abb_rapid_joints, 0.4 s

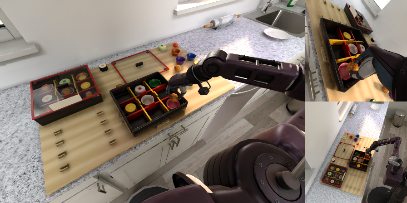R joints 96 97 -104 126 91 -47 -9, 373 -305 1003, 0 1 -100, 81 59 1, 15, tips 13 20 104, 12 59 105, 6 37 54, -8 35 49, -18 34 44. Torso joints 706. Base. Camera 114 -43 1420, 53 -32 -79, -52 -85 0
MoveAbsJ [96.1,96.9,-103.6,125.6,90.9,-47.4,-9.5], vmax, fine, tool0;
g_MoveTo 15.3;
Set_thumb [12.9,20.3,104.3];
Set_index [12.4,58.8,105.2];
Set_middle [5.5,37.5,54.3];
Set_ring [-8.2,35.1,48.5];
Set_little [-18.5,34.2,44.1];
Set_torso [705.6];
Set_base [0.0,0.0,0.0];

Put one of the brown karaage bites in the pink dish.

MoveAbsJ [91.9,95.9,-107.4,124.4,87.2,-40.5,-9.9], vmax, fine, tool0;
g_MoveTo 0.6;
Set_thumb [13.7,28.1,102.8];
Set_index [13.4,51.1,103.5];
Set_middle [5.5,37.5,54.2];
Set_ring [-8.2,35.2,48.4];
Set_little [-18.3,34.2,44.0];
Set_base [0.0,-0.2,0.0];
